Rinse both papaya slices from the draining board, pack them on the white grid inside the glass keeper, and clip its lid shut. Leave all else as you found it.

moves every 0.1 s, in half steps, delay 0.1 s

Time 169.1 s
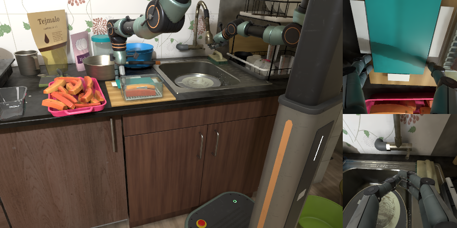C527 R557577616463556574590500544000t500495645i512504646m488503646e626539508 L445600518500600500532500405119t500569646i512433647m488433647e495523458

Li500505500m500505500
Li500505500m500505500
Lt500498500i500505500m500505500
Lt500501500i500501500m500505500
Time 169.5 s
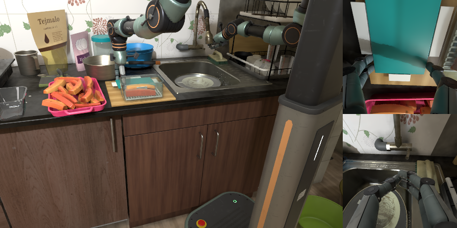C527 R558576616463556574590500544000t500495645i512504646m488503646e626539508 L445600518500600500532500405108t500564645i512438646m488438646e495523458

Li500501500m500501500
Lt500492502i500506501m500506501
Lt500482503i500513502m500512502
Lt500475502i500518502m500518502
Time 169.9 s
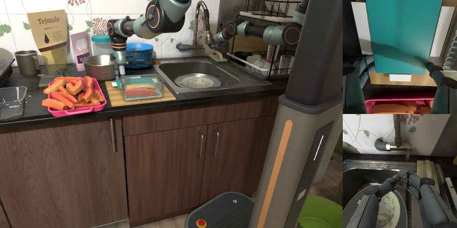C527 R558576616463556575590500544000t500495645i512504646m488503646e626539508 L445600518500600500532500405107t500564646i512440646m488440646e495523458

Li500518502
Lt500476501i500519501m500519501
Li500520501
hold
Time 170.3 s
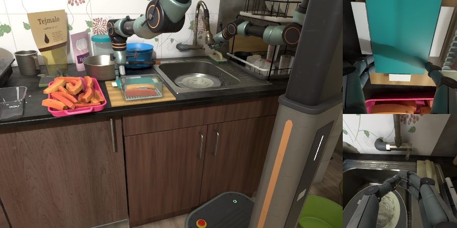C527 R558576616463556575590500544000t500495645i512504646m488503646e626539508 L445600518500600500532500405104t500562646i512440647m488441647e495523458

hold
hold
hold
hold
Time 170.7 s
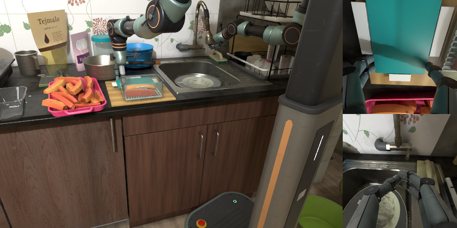C527 R558576616463556574590500544000t500495645i512504646m488503646e626539508 L445600518500600500531500405104t500562646i512441647m488441647e495523458

hold
hold
hold
hold
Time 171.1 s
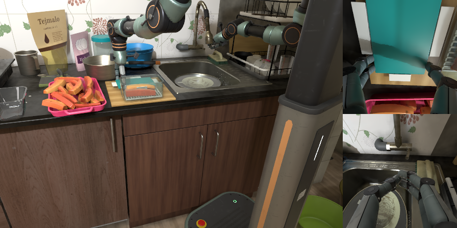C527 R558576616463556574590500544000t500495645i512504646m488503646e626539508 L445600518500600500531500405104t500562646i512441647m488441647e495523458

hold
hold
hold
hold
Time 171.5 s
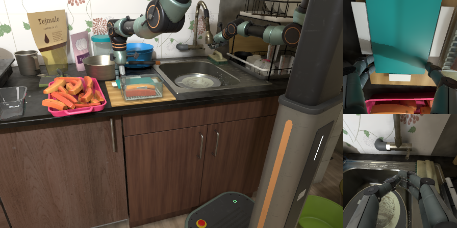C527 R558576616463556574590500544000t500495645i512504646m488503646e626539508 L445600518500600500531500405104t500562646i512441647m488441647e495523458

hold
hold
hold
L501496498
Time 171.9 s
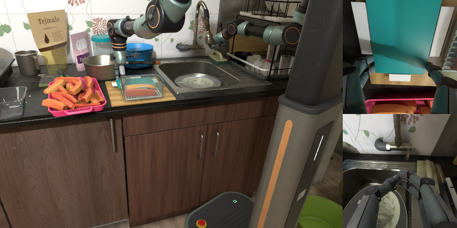C527 R558576616463556574590500544000t500495645i512504646m488503646e626539508 L445600518500600500531500405104t500562646i512441647m488441647e495523458

Rt500499500i500501500m500502500 L500482500
Rt500489501i500511501m500512501 L497462505
Rt500479501i500515500m500519501 L498446508
Rt500478500i500521500m500521500 L499438506
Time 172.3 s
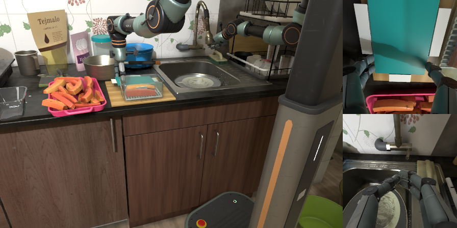C527 R557576617463556574590500544002t500490645i512509646m488509646e626539508 L445595519500600500532500405104t500562646i512441647m488441647e495523458

Ri500516500m500516500 L502434501
Ri500511500 L501434498
L502442496
L499454497
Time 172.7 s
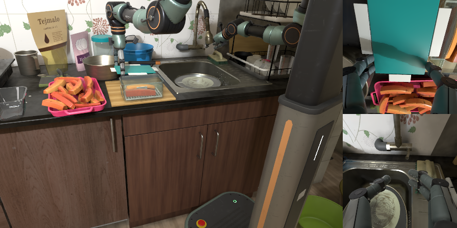C527 R558576616463556575590500544038t500471645i512527646m488527646e626539508 L445582519500600500531500405104t500562646i512441647m488441647e495524457

L501476498
L501488498
hold
hold
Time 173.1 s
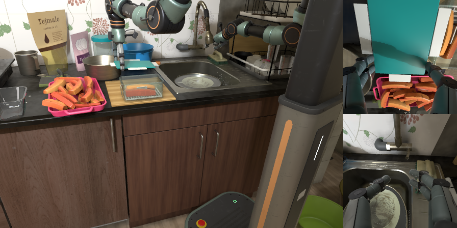C527 R557577616463556574590500544040t500471645i512528646m488528646e626539508 L445578519500600500532500405104t500562646i512441647m488441647e495524457

L509494475
L516490450
L525492425499502502500
L529496413
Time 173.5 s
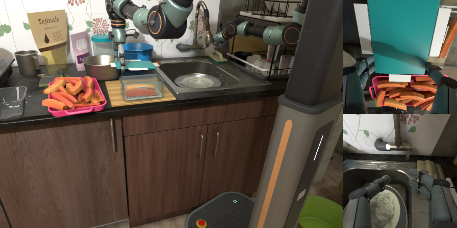C527 R557577617463556574590500544040t500471645i512528646m488528646e626539508 L447577513500600500531500405104t500562646i512441647m488441646e496527452

L531500407500500500500
L529500411
L529500413
L526502428
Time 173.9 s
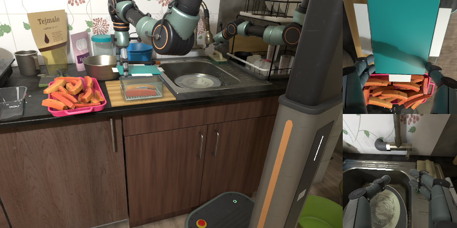C527 R558576616463556574590500544040t500471645i512528646m488528646e626539508 L453577494499600500531501405104t500562646i512441647m488441646e501535434

L517510452
R501498498 L507518479
L501520494
L501518498
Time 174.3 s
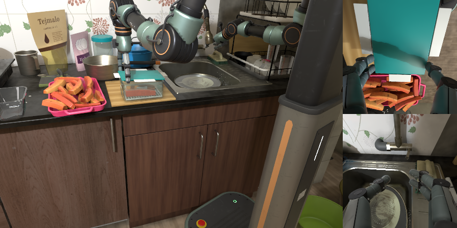C527 R557576616463556575590500544040t500471645i512528646m488528646e626539508 L456580486499600500531500405104t500562646i512441647m488441646e503537423

hold
hold
hold
L503502499501500498500
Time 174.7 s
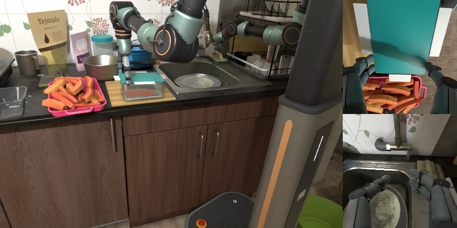C527 R557576616463556574590500544040t500471645i512528646m488528646e626539508 L456582486499600500531500405104t500562646i512441647m488441647e503537423

L503506499501500494500
L501508498501500494500
L501508498503500495500
L501504498
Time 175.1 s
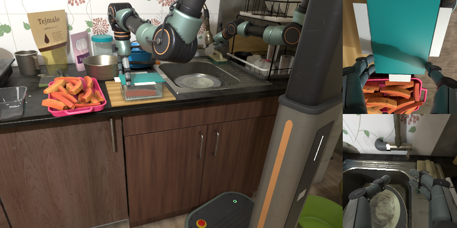C527 R557577616463556574590500544040t500471645i512528646m488528646e626539508 L456583486502600501531500405104t500562646i512441647m488441646e502537423

hold
hold
hold
hold
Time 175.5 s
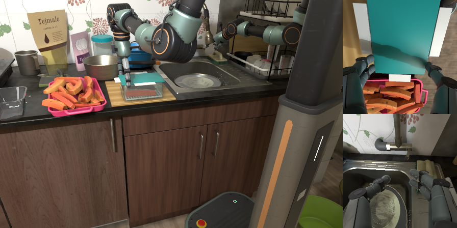C527 R557576616463556575590500544040t500471645i512528646m488528646e626539508 L456583486503600502531501405104t500562646i512441647m488441646e502536422

hold
hold
hold
hold
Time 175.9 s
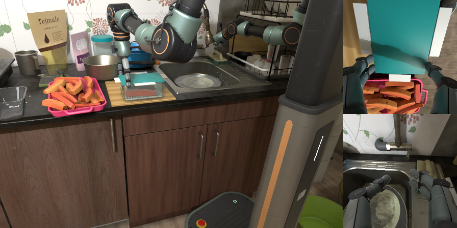C527 R557576616463556575590500544040t500471645i512528646m488528646e626539508 L456583486503600502531501405104t500562646i512441647m488441646e502536422

Lt500484501i500514501m500514501
Lt500495501i500504501m500504501
Lt500501500i500499500m500499500
Lt500502500i500498500m500498500
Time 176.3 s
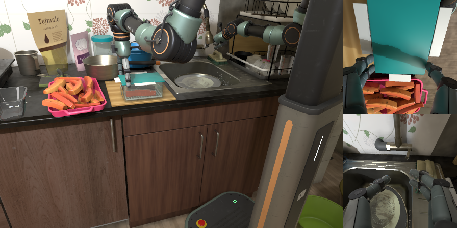C527 R557576616463556574590500544040t500471645i512528646m488528646e626539508 L456584486503600502531501405106t500563646i512440647m488440646e502536422

Lt500503500i500497500m500497500
L501500498t500504500i500496500m500495500
Lt500506500i500491500m500491500
Li500493500m500493500
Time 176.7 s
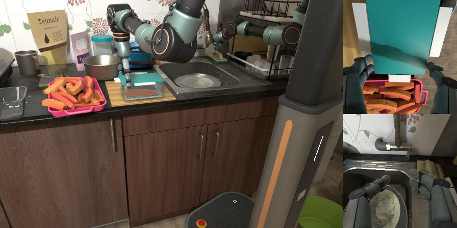C527 R557576616463556575590500544040t500471645i512528646m488528646e626539508 L456584486503600501531500405114t500567646i512436646m488436646e502536422

Li500496500
hold
Lm500501500
hold
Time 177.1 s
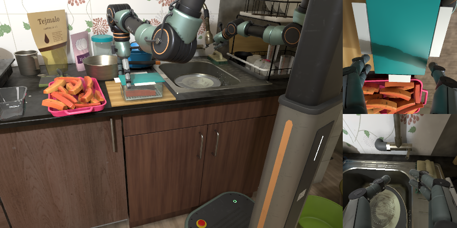C527 R557576616463556575590500544040t500471645i512528646m488528646e626539508 L456584486503600501531500405124t500571646i512430646m488430646e502536422

L500492500
L496474503501500498500
L487460511504500497500
L463468530508498493500
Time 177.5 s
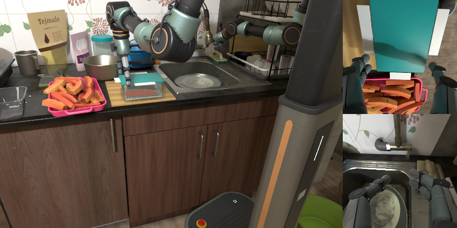C527 R557576616463556575590500544040t500471645i512528646m488528646e626539508 L455581487504600502531501405124t500571646i512430646m488431646e501536422

L443484546511498488500
L434496553512498486500
L440502547513498489500
L466516529508498493500
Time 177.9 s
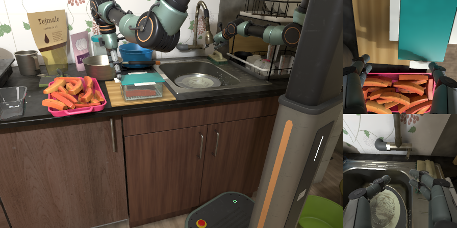C527 R557577616463556574590500544040t500471645i512528646m488528646e626539508 L444578496512599509533505406124t500571646i512430646m488431646e490531430

L490528510
L506532501
L511528501t500499500
L509516500
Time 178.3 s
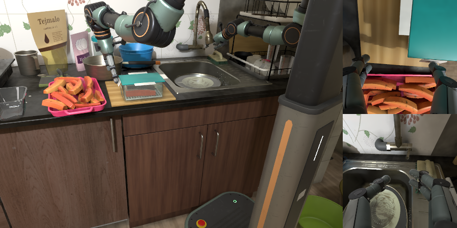C527 R557576616463556575590500544040t500471645i512528646m488528646e626539508 L441584499514598512533506406124t500571645i512430646m488431646e488528434

L503500499
L497472496
L501452494
L530458487497500505500
